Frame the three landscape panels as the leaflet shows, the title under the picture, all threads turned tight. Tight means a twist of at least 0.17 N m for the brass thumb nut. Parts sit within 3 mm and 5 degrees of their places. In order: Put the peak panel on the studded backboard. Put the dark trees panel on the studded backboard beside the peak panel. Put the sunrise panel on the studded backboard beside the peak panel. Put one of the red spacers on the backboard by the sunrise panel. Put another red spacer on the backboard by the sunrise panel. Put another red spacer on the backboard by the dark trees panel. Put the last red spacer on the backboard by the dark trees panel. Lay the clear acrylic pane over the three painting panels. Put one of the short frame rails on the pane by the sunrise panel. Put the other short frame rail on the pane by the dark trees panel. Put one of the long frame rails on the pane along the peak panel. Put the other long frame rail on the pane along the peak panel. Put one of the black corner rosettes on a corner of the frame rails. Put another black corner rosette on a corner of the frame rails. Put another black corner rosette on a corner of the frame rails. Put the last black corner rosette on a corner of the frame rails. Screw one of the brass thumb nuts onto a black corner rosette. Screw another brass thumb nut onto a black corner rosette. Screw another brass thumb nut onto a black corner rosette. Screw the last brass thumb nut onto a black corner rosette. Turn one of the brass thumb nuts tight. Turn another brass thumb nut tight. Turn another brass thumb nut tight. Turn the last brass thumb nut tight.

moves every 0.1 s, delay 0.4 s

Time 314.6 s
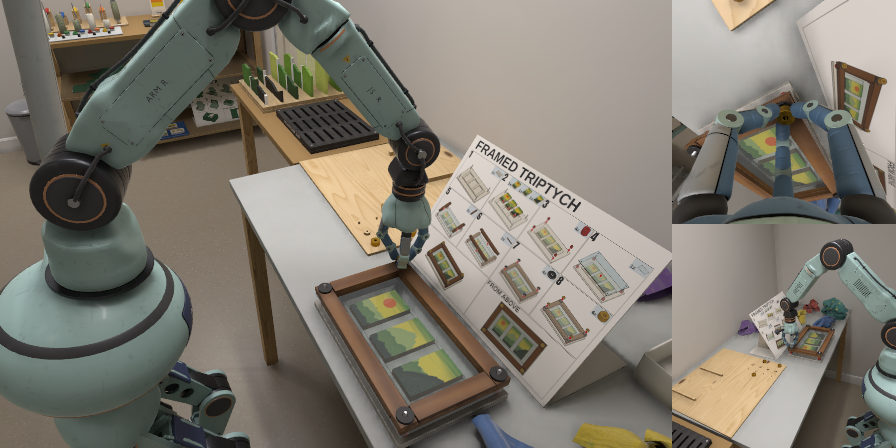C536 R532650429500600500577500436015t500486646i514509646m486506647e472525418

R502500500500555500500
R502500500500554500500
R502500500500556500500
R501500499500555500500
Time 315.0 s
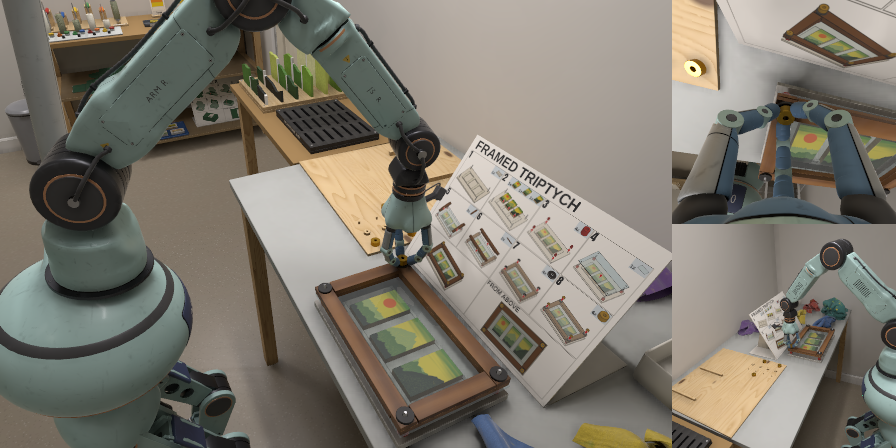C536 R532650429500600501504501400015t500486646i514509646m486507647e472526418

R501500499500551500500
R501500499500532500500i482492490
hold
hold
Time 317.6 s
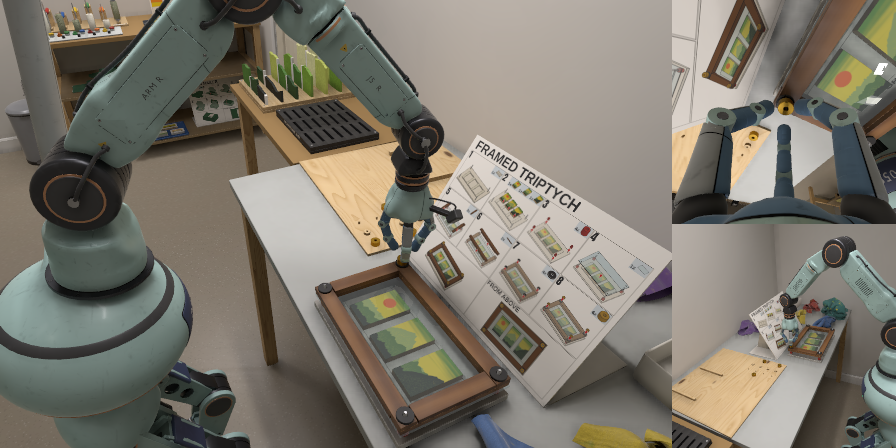C536 R533644429500600501408500460029t500478646i520511647m480511647e470523417

R492499521500457500500
R491502521500457500500
R492503521500458500500
R492505520500458500500
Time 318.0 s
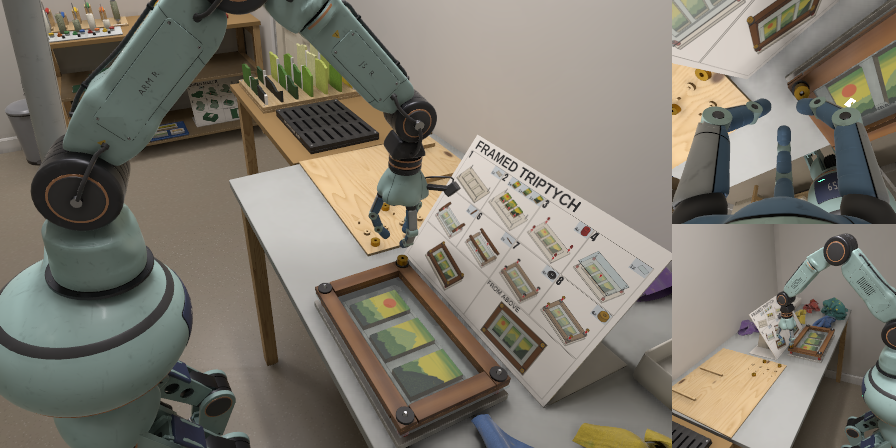C536 R530640436500600500440501420034t500475646i522513647m479512647e467521419

R493506519500458500500
R493508519500458500500
R493511519500457501500
R493513517500457501500
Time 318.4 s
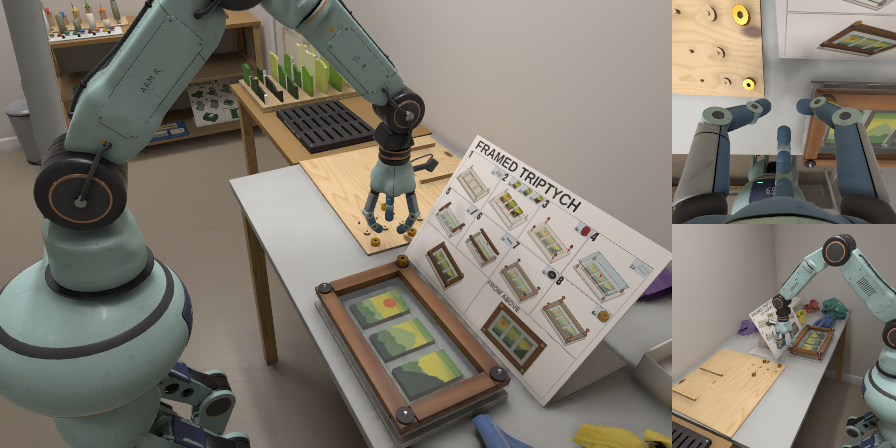C536 R526641446501600500501500400034t500475646i522513647m479512647e465520424

R494515515501457500500
R495517512501457500500
R496518510500459500500
R498519507500467500500
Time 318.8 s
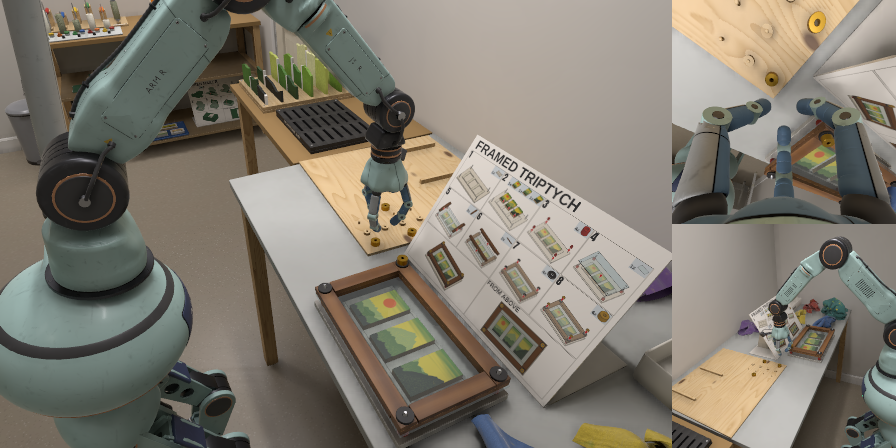C536 R523645454500600500561500421034t500475646i522513647m479512647e466522428

R499517503500477500500
R499511501500488500500
hold
R500501500
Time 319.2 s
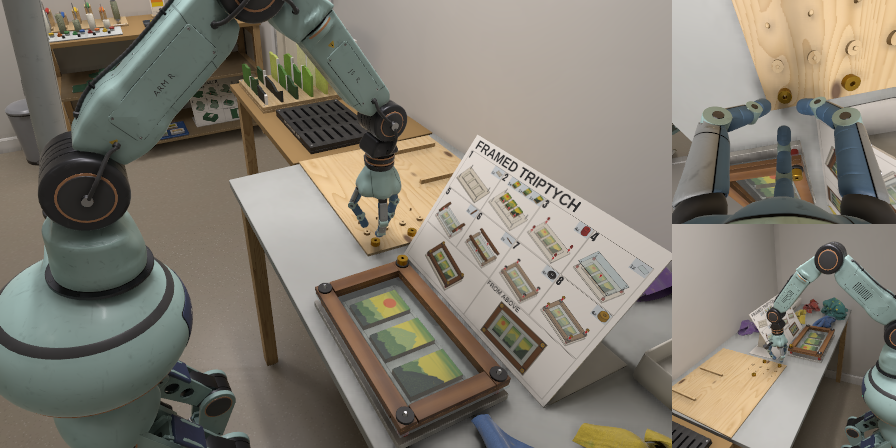C536 R521653459500600500596500472034t500475646i522513647m479512647e468526432

hold
hold
hold
R500504500
R500509500501500500500
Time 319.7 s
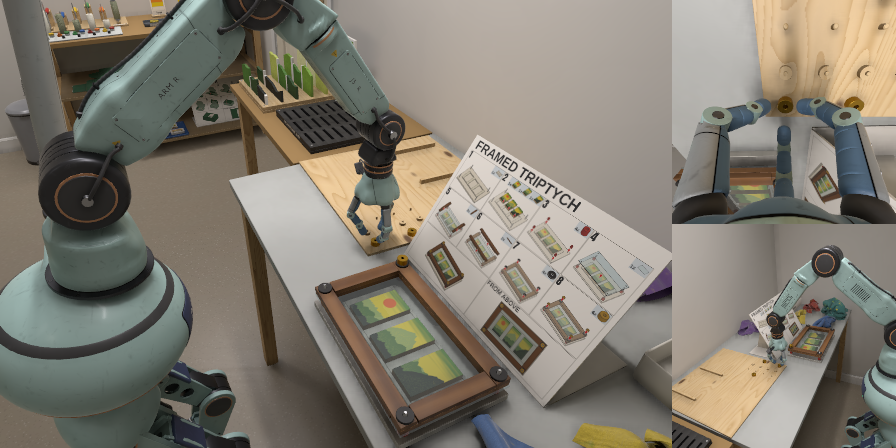C536 R521657460500600500599500487034t500475646i522513647m479512647e470529433

R500512500
R500511500
R500508500
R500505500
R500503500
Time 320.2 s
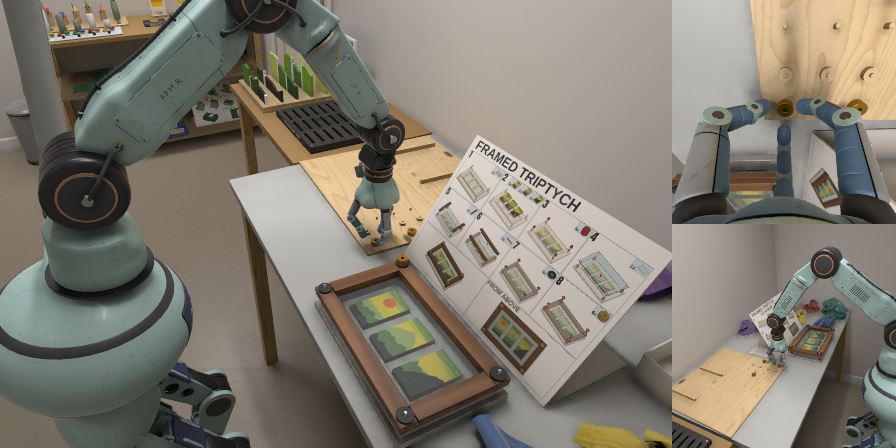C536 R521659460500600501599500487034t500475646i522513647m479512647e471530434

hold
hold
Rt500504500i495497500m504497500
hold
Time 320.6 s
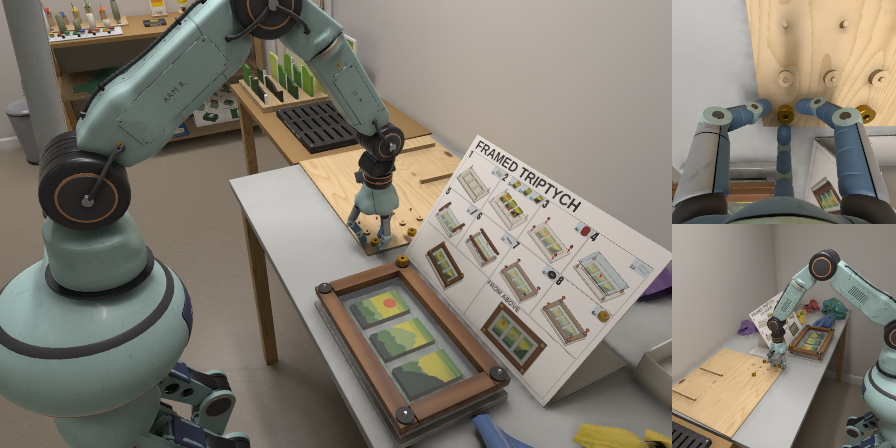C536 R521662460500600501599500487034t500475646i522513647m479512647e472532434

Rt500504500i495497500m505497500
Rt500504501i495497500m505498500
Rt500504501i495497500m505498500
Rt500505500i495497500m505497500
R500500500t500506499i499500499m500500499
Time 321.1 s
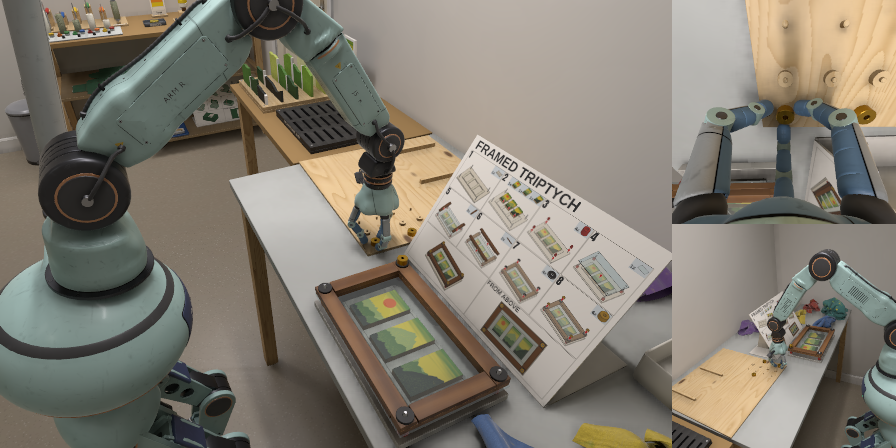C536 R521663460500600501599500487027t500478646i518510647m482510647e472533434

hold
Rt500505498i491495496m509495496
Rt500508495i484490492m516491492
R500499500t500512494i480488489m520489490
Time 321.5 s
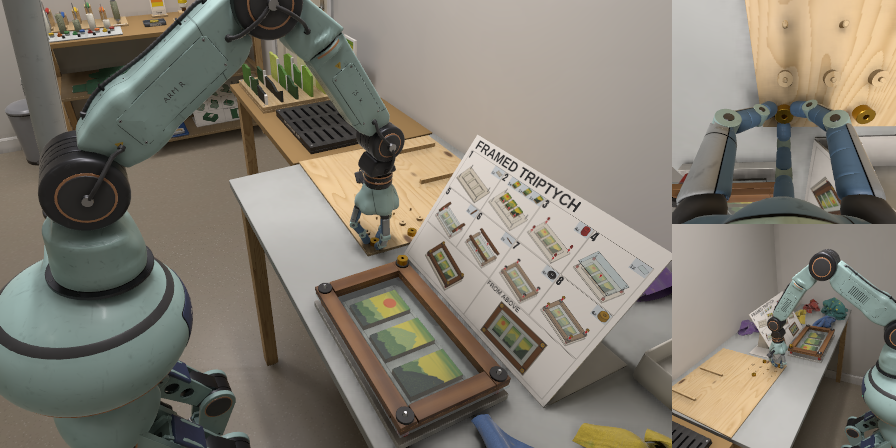C536 R521662460500600501599500487019t500483647i515508648m485508648e472532434

R500495500t500512494m518491490
R500491500i481490489
R500491500m517493491
R500493500
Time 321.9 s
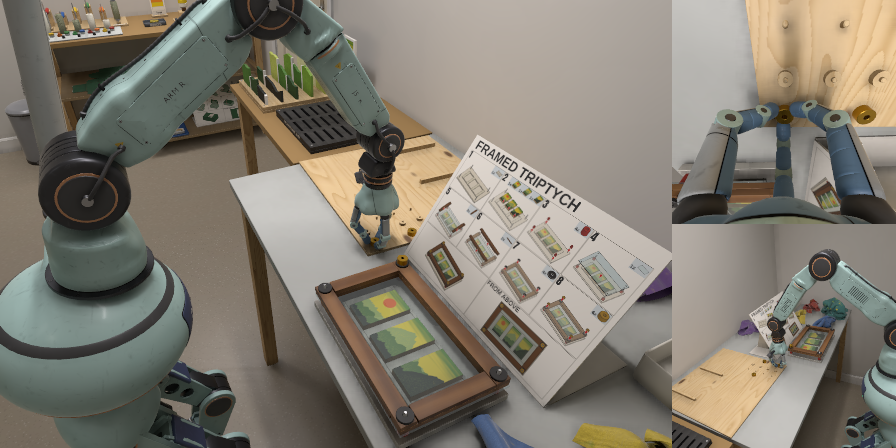C536 R521662460500600501599500487016t500484646i514508647m486507646e472533434

hold
R500498500
hold
hold
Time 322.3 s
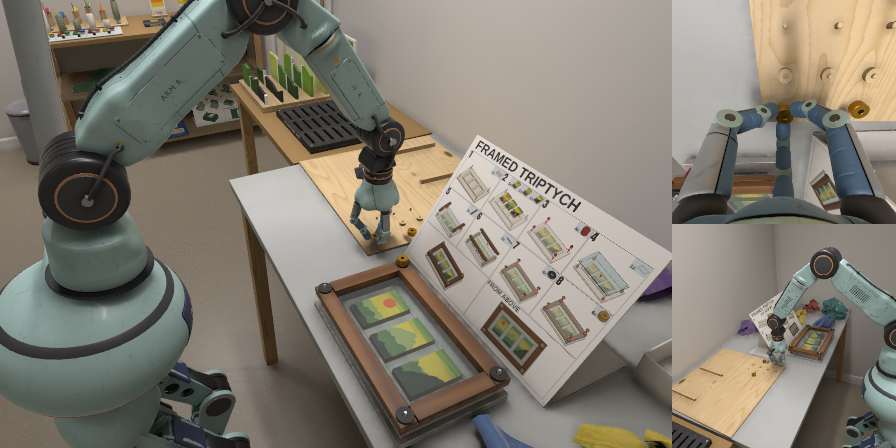C536 R521659460500600501599500487015t500485646i514507647m486507646e471531434

hold
R500487492500493500500
R501475482500485500500
R501473468500477500500
R501476456500470500500i481491489m518494491
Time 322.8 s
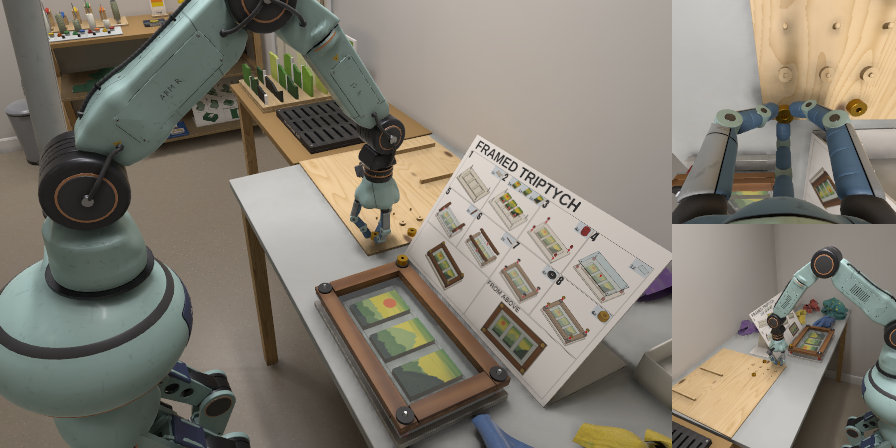C536 R521658460500600501599500487015t500485646i514507647m486507646e471530434

R501480449499466500500
R502484446499466500500
R502488445499466500500
R502491446499466500500
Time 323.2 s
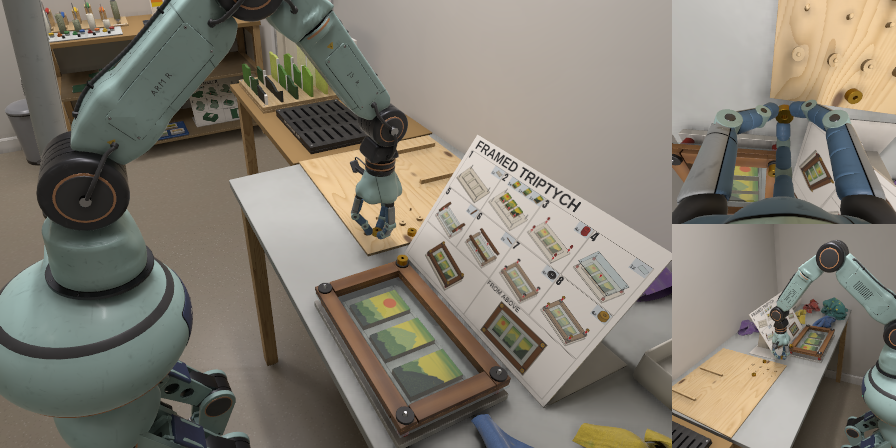C536 R521650452500600501600499508015t500485646i514507647m486507646e467524428

R502493446499466500500
R502494444499466501500
R502495444499466501500
R502495446499466500500
